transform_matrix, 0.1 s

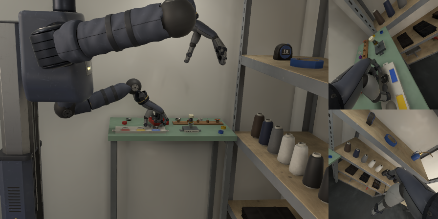R 509 14 379, 0 0 -100, 100 0 0, 96, tips 15 -12 123, 21 106 124, 4 106 125, -13 107 122, -28 104 102. L 368 411 13, 0 -1 -100, -98 -22 0, 23, tips 17 -21 106, 17 -73 107, 6 -44 74, -10 -40 66, -21 -40 59. Base. Camera 300 -1188 511, 6 97 -25, 100 -6 4
right matrix: 0.000 1.000 0.000 0.509 1.000 0.000 0.000 0.014 0.000 0.000 -1.000 0.379; gripper: 0.096; thumb: 0.015 -0.012 0.123; index: 0.021 0.106 0.124; middle: 0.004 0.106 0.125; ring: -0.013 0.107 0.122; little: -0.028 0.104 0.102
left matrix: 0.221 -0.975 0.001 0.368 -0.975 -0.221 -0.006 0.411 0.007 0.000 -1.000 0.013; gripper: 0.023; thumb: 0.017 -0.021 0.106; index: 0.017 -0.073 0.107; middle: 0.006 -0.044 0.074; ring: -0.010 -0.040 0.066; little: -0.021 -0.040 0.059
base: 0.000 0.000 0.000

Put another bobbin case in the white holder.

left matrix: 0.221 -0.975 0.001 0.373 -0.975 -0.221 0.006 0.418 -0.005 -0.002 -1.000 0.031; index: 0.016 -0.073 0.107
